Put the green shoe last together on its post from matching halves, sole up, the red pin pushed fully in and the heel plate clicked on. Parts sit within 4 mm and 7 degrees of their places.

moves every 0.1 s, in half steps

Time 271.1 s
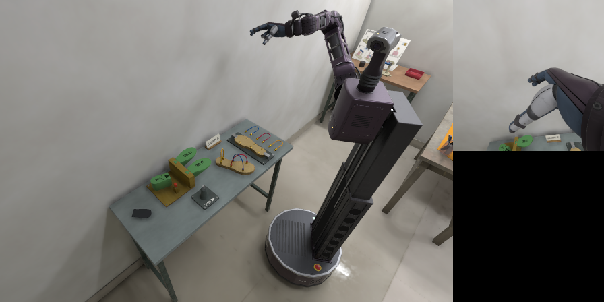C544 R534604520419544462453490588081t513489603i520589604m505590605r492533556l482532550e623602565

B561539559
B561540559
B559539557
B558538556
B555535553
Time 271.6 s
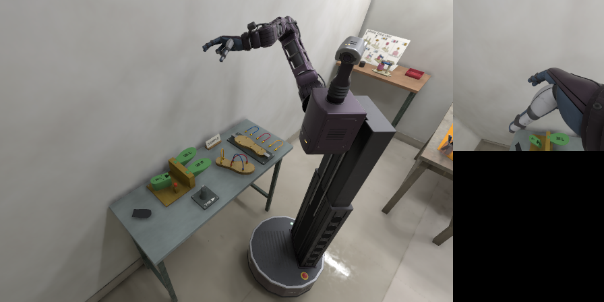C544 R489604477429544445435490576081t513489603i520589604m505590605r492533556l482532550e567602540

B553534551
B549532548
B545529544
B542526540
B536522534
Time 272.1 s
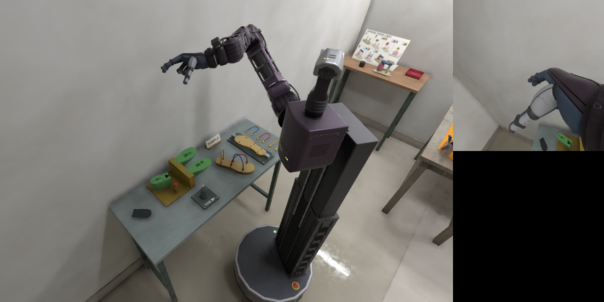C544 R461604435440544434423490563081t513489603i520589604m505590605r492533556l482532550e527602512

B531519529
B525516524
B519512518
B513508512
B506503506
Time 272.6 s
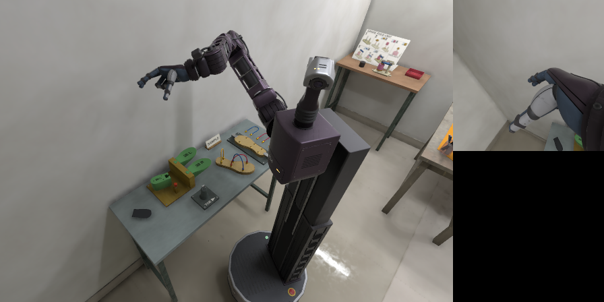C544 R451604414445544429418490557081t513489603i520589604m505590605r492533556l482532550e510602496

hold
hold
hold
hold
hold
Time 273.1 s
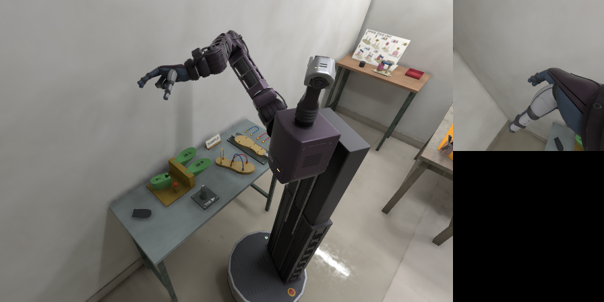C544 R451604415445544429418490556081t513489603i520589604m505590605r492533556l482532550e509602496

hold
hold
hold
hold
hold
